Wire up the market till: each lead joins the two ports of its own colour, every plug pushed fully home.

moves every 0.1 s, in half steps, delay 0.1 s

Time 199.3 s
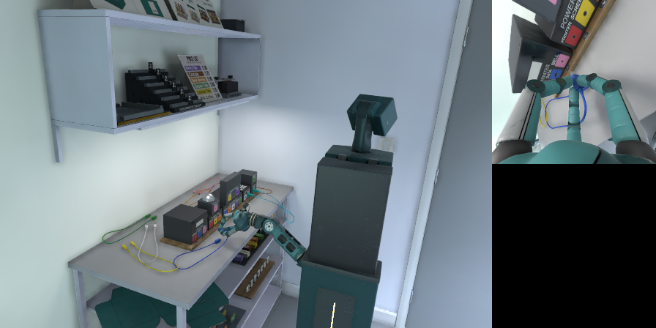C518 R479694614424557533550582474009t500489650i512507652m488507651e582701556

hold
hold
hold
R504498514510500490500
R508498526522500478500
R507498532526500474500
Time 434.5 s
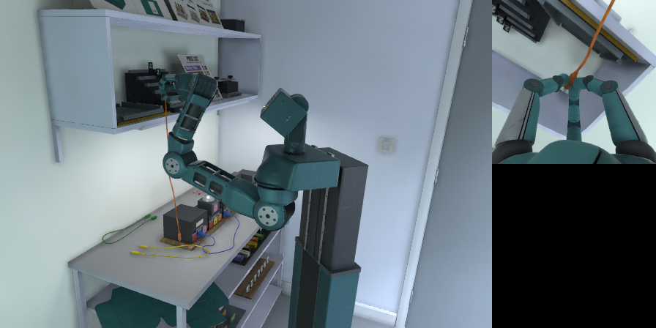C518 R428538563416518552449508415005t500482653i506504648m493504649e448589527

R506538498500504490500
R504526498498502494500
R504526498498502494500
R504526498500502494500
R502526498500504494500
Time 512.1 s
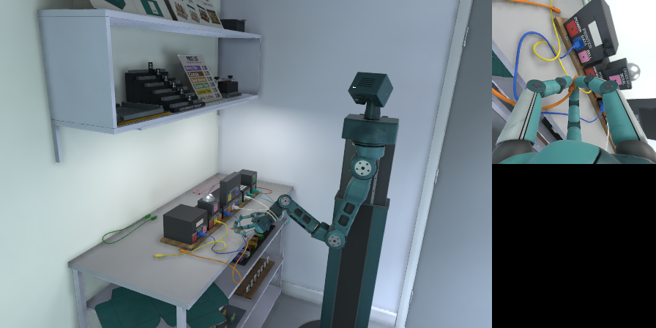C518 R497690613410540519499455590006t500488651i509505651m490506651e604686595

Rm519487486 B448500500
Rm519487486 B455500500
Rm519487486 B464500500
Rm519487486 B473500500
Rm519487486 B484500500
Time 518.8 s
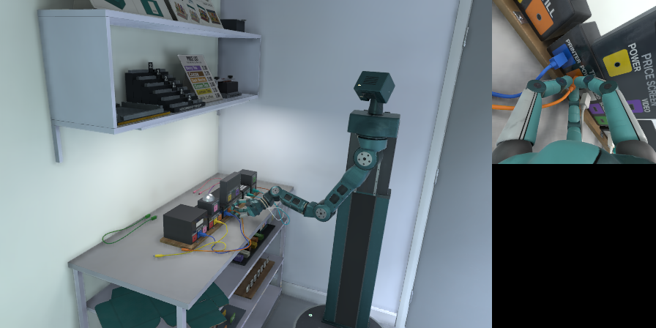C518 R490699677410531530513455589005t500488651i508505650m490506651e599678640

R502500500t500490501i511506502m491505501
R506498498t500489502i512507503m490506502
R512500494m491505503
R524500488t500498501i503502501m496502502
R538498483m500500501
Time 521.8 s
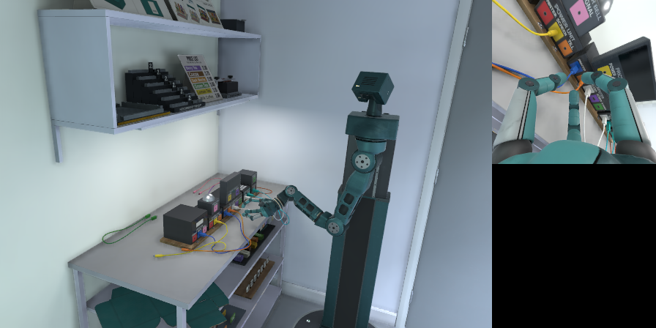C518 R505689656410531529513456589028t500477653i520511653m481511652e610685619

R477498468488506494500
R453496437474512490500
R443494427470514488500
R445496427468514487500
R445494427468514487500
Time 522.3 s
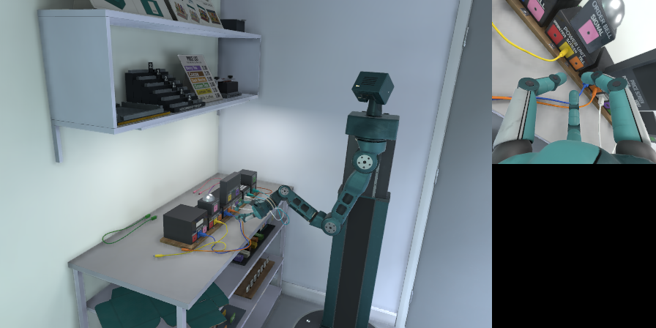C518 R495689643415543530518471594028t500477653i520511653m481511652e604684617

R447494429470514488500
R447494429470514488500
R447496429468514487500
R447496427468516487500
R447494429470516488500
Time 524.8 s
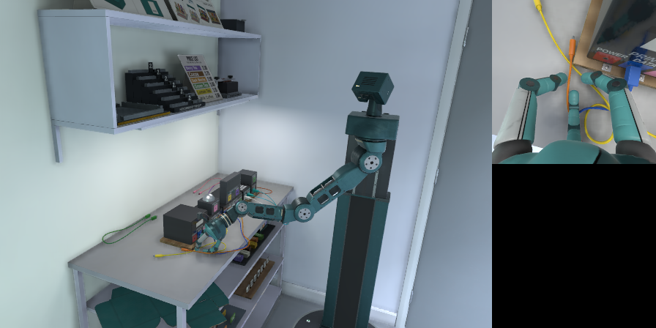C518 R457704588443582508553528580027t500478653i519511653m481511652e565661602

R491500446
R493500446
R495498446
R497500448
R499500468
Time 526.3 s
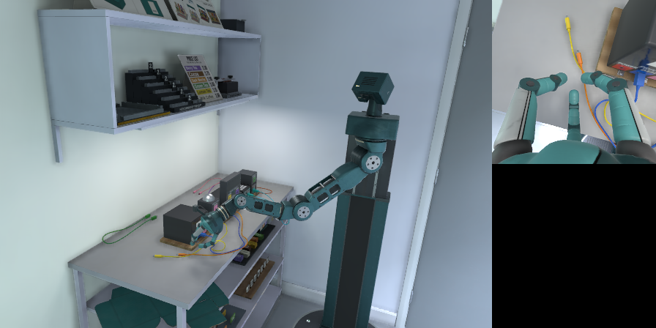C518 R455689575443582508553528580027t500478653i519511653m481511653e562656595

hold
hold
R534482497498498498500
R570466495498494494500
R584462495500494492500
R584462495500494492500
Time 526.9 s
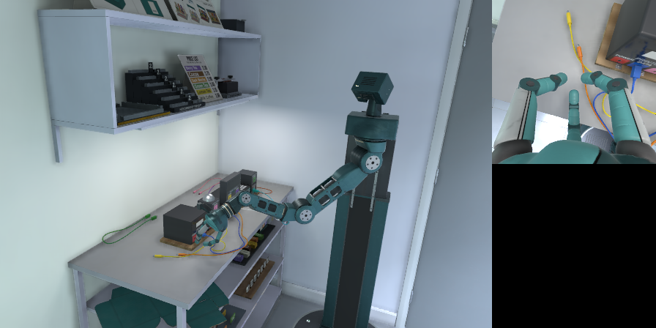C518 R462685574445583506552528581027t500478653i519511653m481511653e566661595

R582464493500494490500
R582464495500494490500
R582462495500494490500
R582462495500494490500
R584462495500494490500
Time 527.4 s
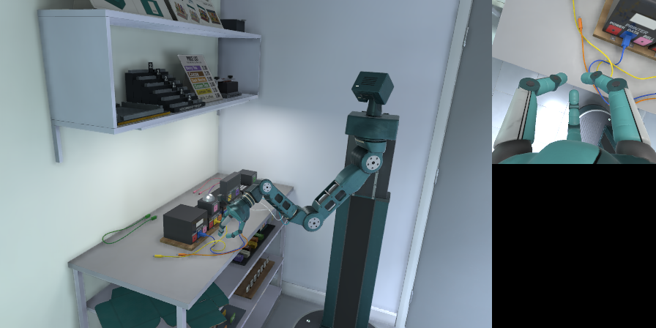C518 R485674573450587503549524584027t500478653i519511653m481511653e574668596

R578466495500494492500
R548480497
hold
hold
hold
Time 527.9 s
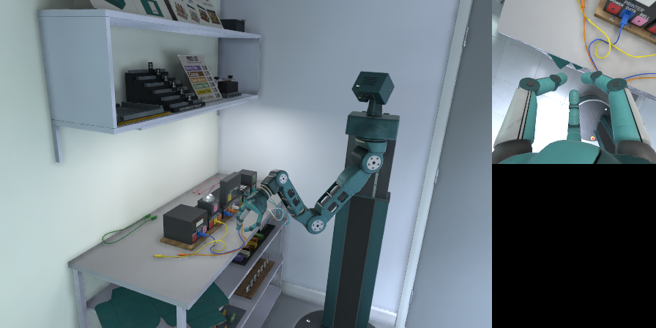C518 R500668572454589502547522586027t500478653i519511653m481511653e577670595

hold
B506500500
B517500500
B529500500
R496504490 B539500500
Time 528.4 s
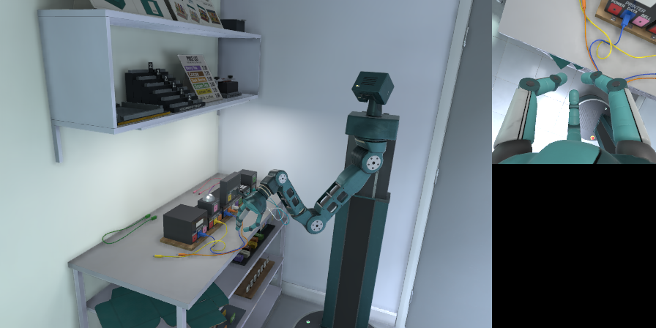C518 R499667569455589501547523585027t500478653i519511653m481511653e574670589

B548500500
B555500500
B560500500
B563500500
B565500500
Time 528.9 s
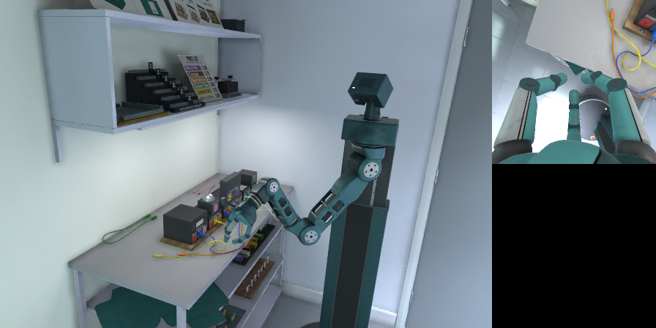C518 R487668541455589502547522586027t500478653i519511653m481511653e562670561

B563500500
B559500499
B553500499
B546500499
B536500500
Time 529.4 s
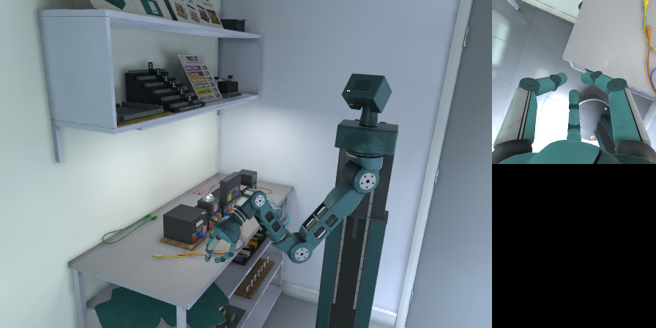C518 R475668513455589502547522586027t500478653i519511653m481511653e551670537

B525500500
B514500500
B505500498
B500500490
B499500479
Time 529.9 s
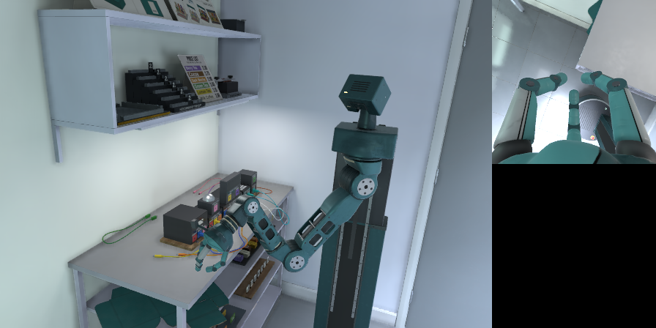C518 R470668502455589502547522585027t500478653i519511653m481511653e546670525

R500500502 B499500467
B500500457
B500500447
R500500502 B500500440
B500500433
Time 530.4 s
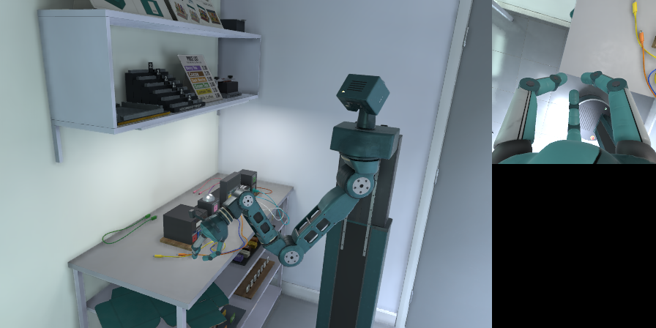C518 R464668522455589508558522578027t500478653i519511653m481511653e543670534

R500500504 B500500429
R500500502 B500500425
B500500423
B500500423
B500500425
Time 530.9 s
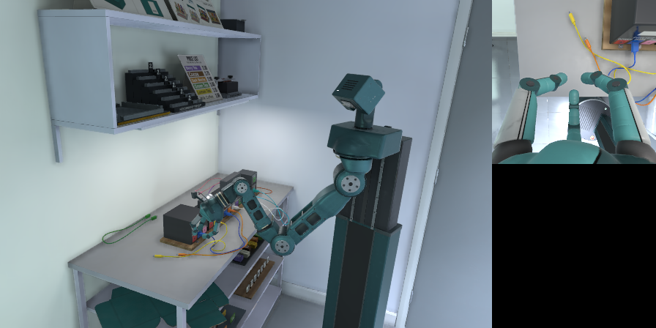C518 R461668562459589520577522560027t500478653i519511653m481511653e540670552

B500500429
B500500434
B500500441
R500500498 B500500449
B500500458
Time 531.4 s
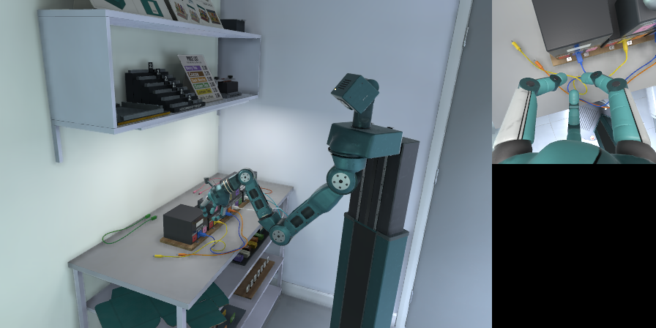C518 R468668600466589530590522537027t500478653i519511653m481511653e542670570

B500500468
R500500498 B500500480
B500500491
R498500496
hold
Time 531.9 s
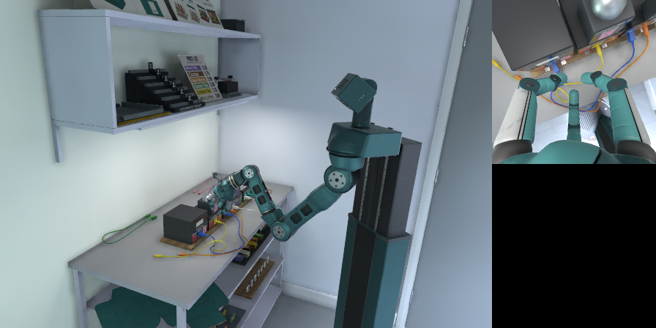C518 R474668614469589533594522527027t500478653i519511653m481511653e544670576

hold
hold
R478522470494494492500
R457546437490486484500
R449556425490484480500
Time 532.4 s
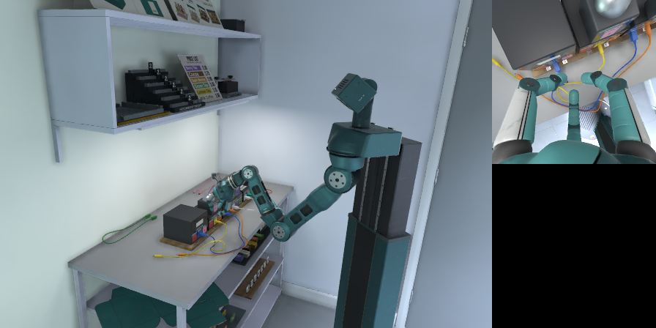C518 R472670611471590531594520529027t500478653i519511653m481511653e543670575

R451556425488484480500
R451554427488484482500
R451552427488484482500
R453552427488484482500
R451552431488484482500
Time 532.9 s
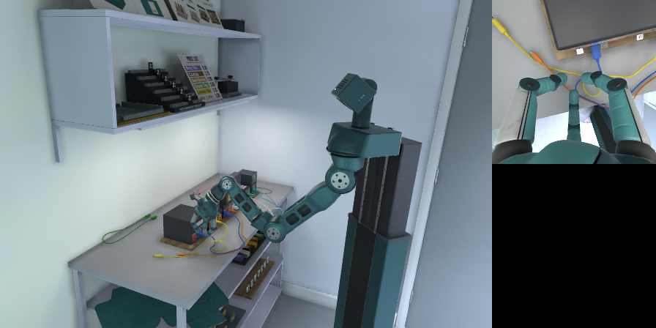C518 R458685590485597518591506542027t500478653i519511653m481511653e534667568

R445554445486482482500
R443552461486482484500
R460536479490488490500
R484514492
hold
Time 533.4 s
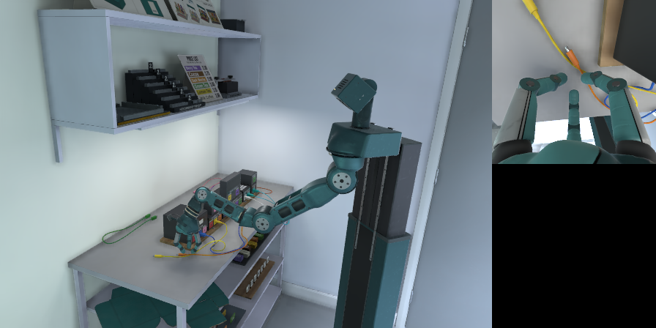C518 R445699577500600506584497554027t500478653i519511653m481511653e522655566

hold
hold
hold
hold
R500500502
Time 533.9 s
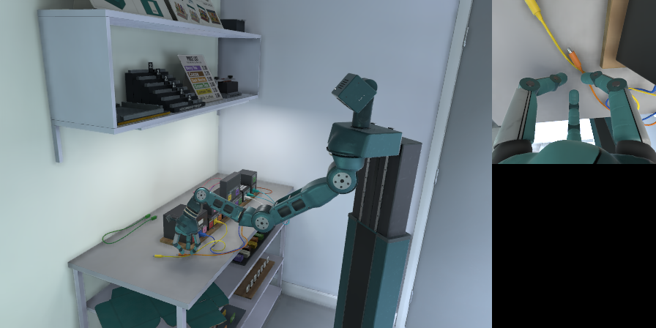C518 R445699577499600506584498555027t500478653i519511653m481511653e522655566

R500500502
hold
hold
R478508510494496498500
R460518519488494498500
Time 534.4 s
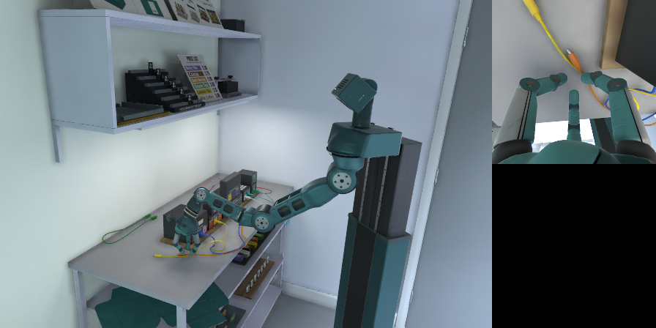C518 R445699577499600506584498555027t500478653i519511653m481511653e522655566

R466526517
R482530510
R494524504
R500514500t500503500i498499500m502499500
R502510500t500505500i495497500m504497500
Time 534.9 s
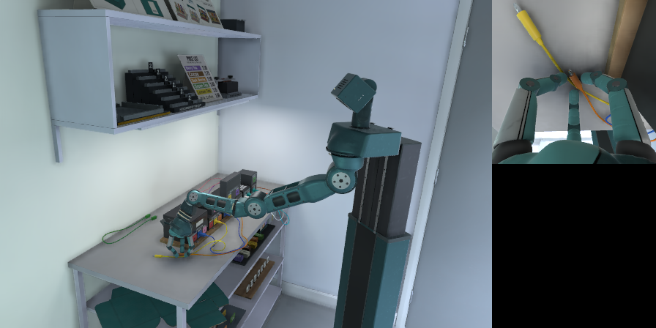C518 R438706580500600500582500557026t500479652i519511653m481511653e515643570

Rt500505500
R502510502t500501500i495497500m505497500
Rt500499500i495497500m505497500
R504510504500500498500i495497500m505497500
Rt500501500i498499499m501499499
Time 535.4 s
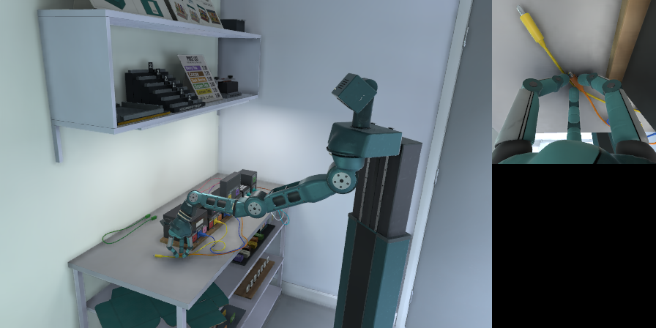C518 R438706580499600500582501557016t500482652i514508653m487508653e515643570

R504510504t500508498i491495495m509495495
Rt500509497i489494494m510494494
Rt500506498i492496496m508495496
hold
hold
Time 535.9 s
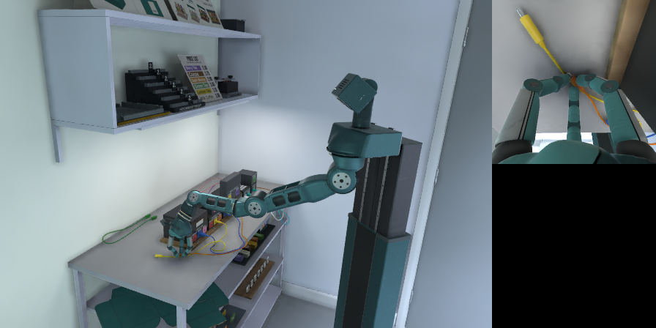C518 R438706580499600500582501557012t500483652i512507653m489506652e515643570

hold
hold
R504508502
R504504502
R504496502
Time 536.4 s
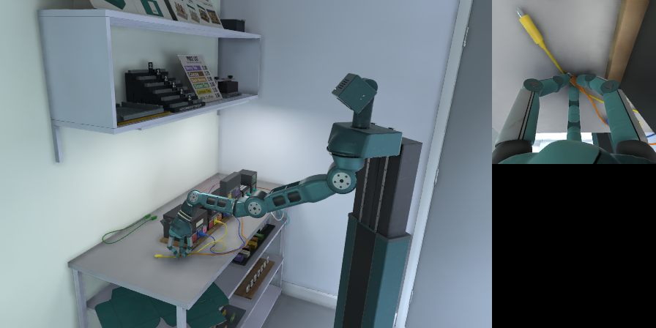C518 R438706580499600500582501557012t500483652i512507653m489506652e515643570

R504484500
R502470498t500505498i492495496m506496497
R500454498t500506497i490494495m507496496
R500442500t500507497i489494494m508495495
R500458500t500507497i488493493m509495495
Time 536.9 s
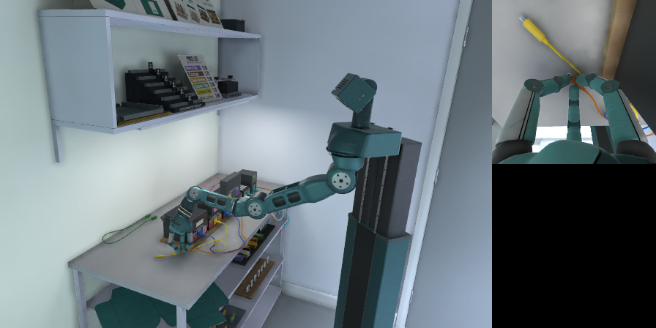C518 R438700580500600500582500557010t500485652i512507653m491505651e516643570

R500484500t500506497i488493493m510494494
R500498500t500501499i490494494m508495495
Rt500503499i488493493m511494494
Rt500505498i486492491m513493492
Rt500505497i485491490m514492491
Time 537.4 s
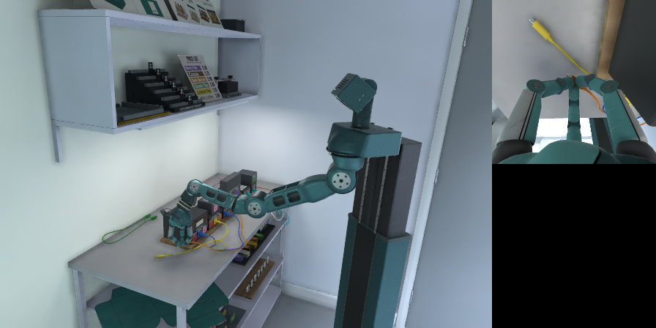C518 R438694580500600500582500557005t500490649i510506652m491505651e515643570

hold
R500500498
hold
hold
hold
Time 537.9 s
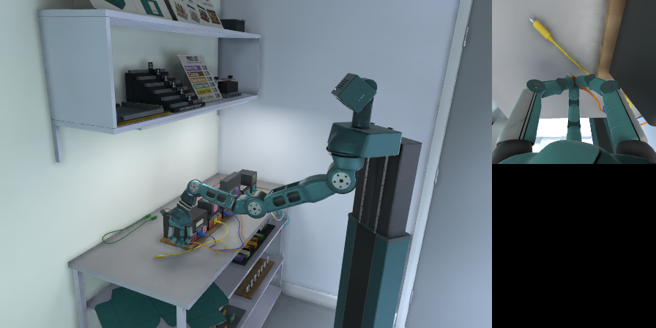C518 R438694580500600500582500557004t500490649i510506652m491505651e515643570

R525500462500488502500
R549506427500476504500t500504498
R561522419500472506500t500504498i483490489m515491490
R561534433498474506500t500506497i481489488m517490488
R539546463498484502500t500508496i479488486m519489486
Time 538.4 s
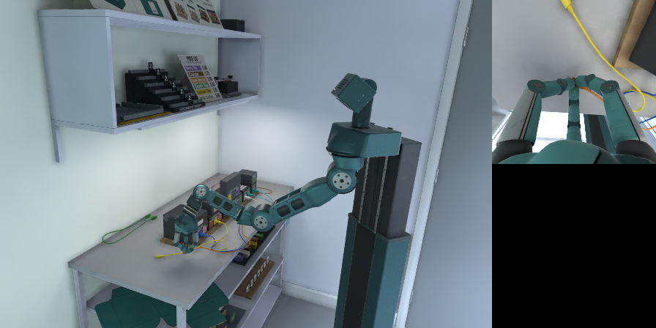C518 R446696568497600500573503568003t500492648i510506652m491505652e523656564

R512548488i478487484m520488485
R500538500t500506497i481489487m517490488
R500524500t500503498i485491490m514492491
R502512500t500497501i491495493m508496494
Rt500486504i503502498m496503499
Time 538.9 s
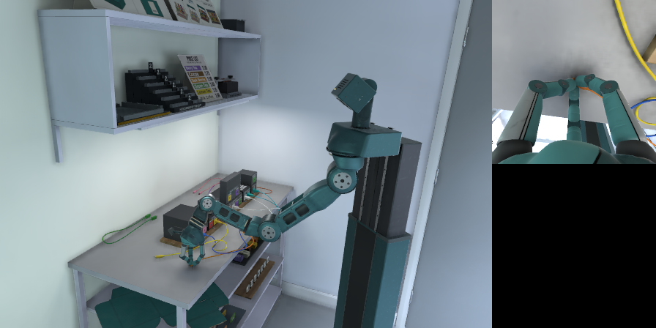C518 R451705563495600499568504573001t500495647i510506652m491505651e528663562

Rt500480506i511507501m487507501
Rt500480506i513508502m485508502
Rt500485504i512507502m488507502
Rt500495501i507504501
Rt500500499i505503501m494503502
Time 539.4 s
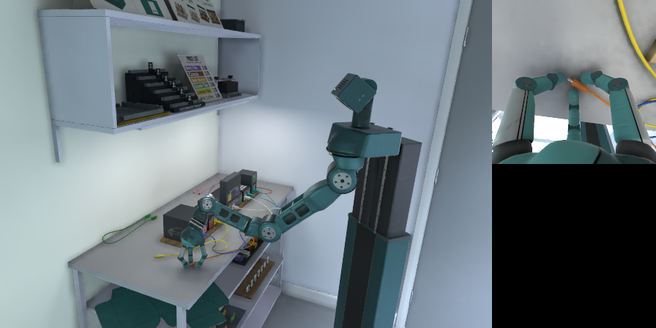C518 R451706563496600499568504573032t500473653i520512652m480511651e529663562

Rm495503502
Rt500502500
Rm495503502
hold
Ri501500501
R500496500m495503502
R500486500i500500501
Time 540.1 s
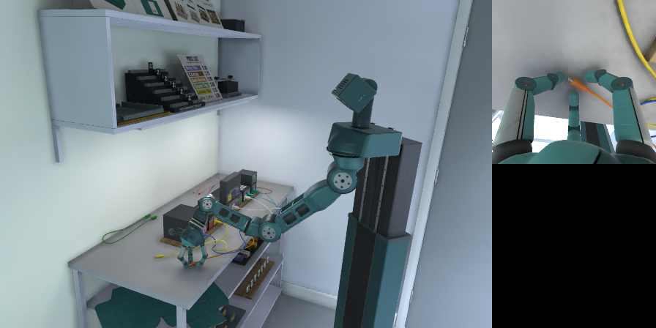C518 R451706563496600499568504573037t500474653i524514653m477513652e529663562

R500464502i499499500
R500450502m502499500
R500464500i498499499m503498499
R500486500
Rm502499499
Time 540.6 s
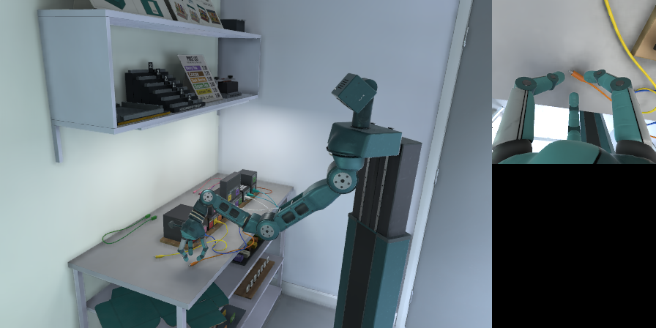C518 R452698563496600499568504573037t500474653i523514653m476514653e527662562

hold
R500500500
R500490500e500490500
R500472500e500472500
R500460500e500460500
R502460500e500458500
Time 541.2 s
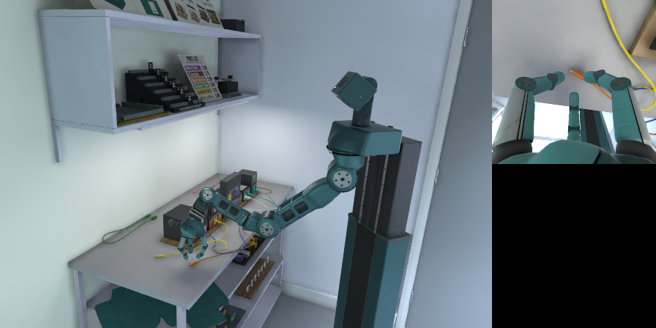C518 R451693563496600499568504573036t500474653i523513652m477513652e527656562

R502468500e502466500
R500482500e500480500
hold
hold
hold
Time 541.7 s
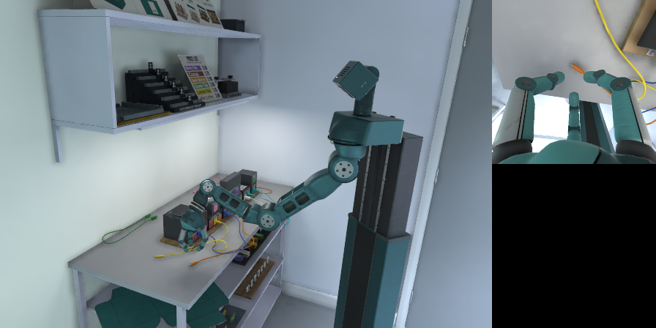C518 R451688563496600499568504573036t500474653i523513652m477513652e527651562

hold
R509508468500484502500t500502500
R517516438500468502500t500506500i496498500m504498500
R521520426500462502500
R523520426498464502500t500505500i496498500m504498500
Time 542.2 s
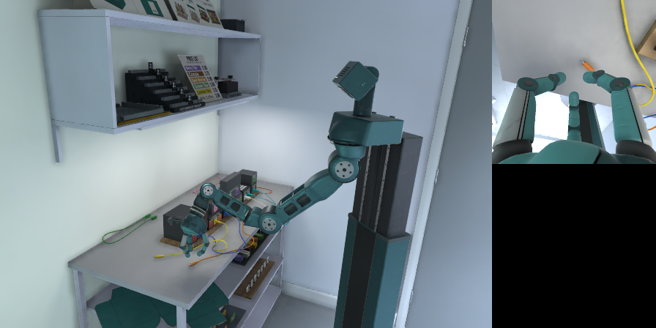C518 R454690555495600498556504582031t500478653i521512652m478513652e528653559

R523518426498464504500i496498500m504498500
R523518428498462504500t500503499i497498499m503498499
R523518428498464502500t500509496i489494495m511494495
R525518428498464502500t500502499i498499499m502499499
R525518428498464504500t500497501i501501501m499500501
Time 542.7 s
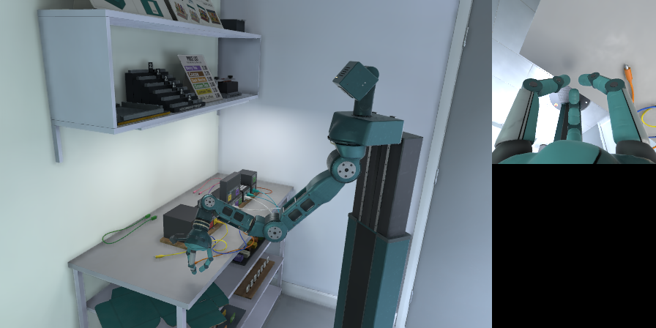C518 R460695535493600495524507597013t500486650i513507650m487508650e531657552

R525518428496464504500
R527516430496464504500
R529514432496462504500
R529516432496464504500
R531516430496464504500
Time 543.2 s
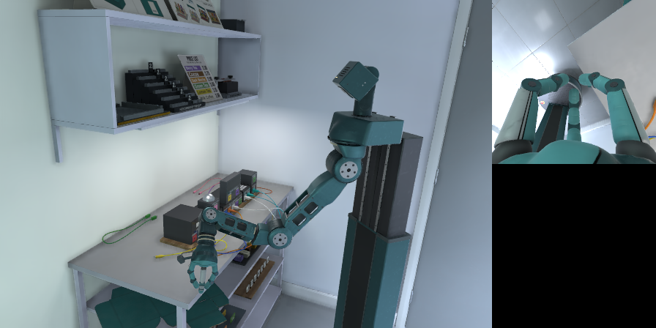C518 R468700515492599489489510599020t500481652i516509652m484509652e534660544

R533514431496464506500
R533514433494464506500
R535512435494464506500
R537512435494464506500
R537512435494464506500
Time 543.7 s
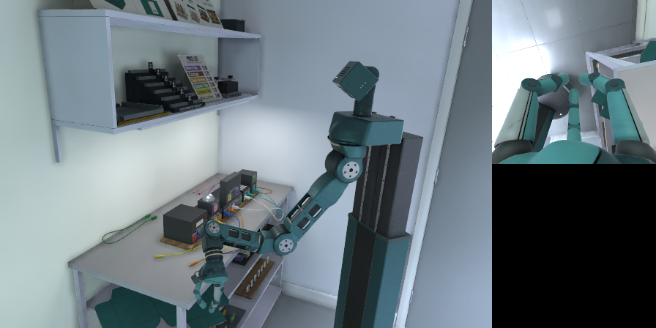C518 R477704496491598482455512589020t500481652i516509652m484509652e537661537

R539510435494464506500
R541510435492466506500
R543510437492466506500
R545508439492464506500
R545506439490464506500
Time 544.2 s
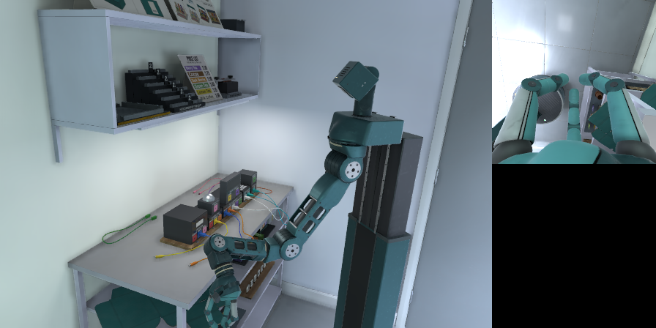C518 R490707476493596472425514565020t500481652i516509652m484509652e541662529

R545506439490466506500
R547506441490466508500
R549504443490466508500
R551502443490466506500
R551502443488466506500
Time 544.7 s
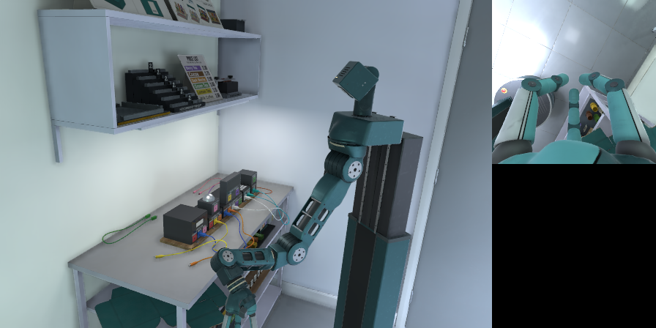C518 R503708459498592461408513536020t500481652i516509652m484509652e545662522

R553502443488466508500
R555500445488466508500
R555500447486466506500
R557498447486466506500
R557498449486466508500
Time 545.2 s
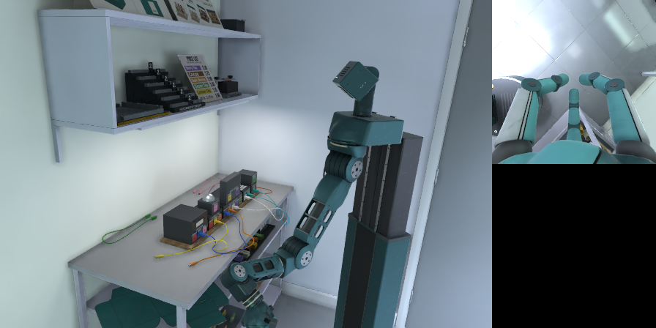C518 R519708444506587451400508503020t500481652i516509652m484509652e548662515

R559498449486468508500
R561496451486468508500
R563494451486466508500
R565494453484466506500
R565492453484468506500
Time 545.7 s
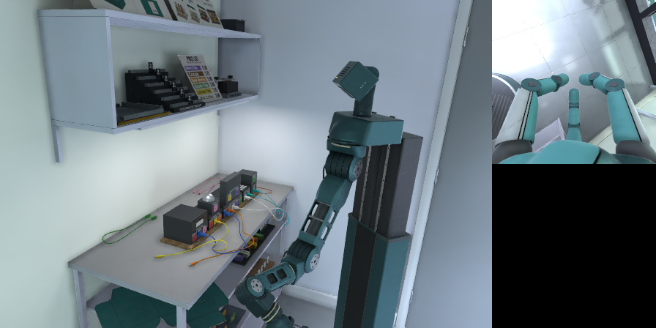C518 R534707431515581443404500474020t500481652i516509652m484509652e552661509

R565492453484468508500
R567490455484468508500
R569490457484468508500
R569488457482468508500
R571488459482470508500
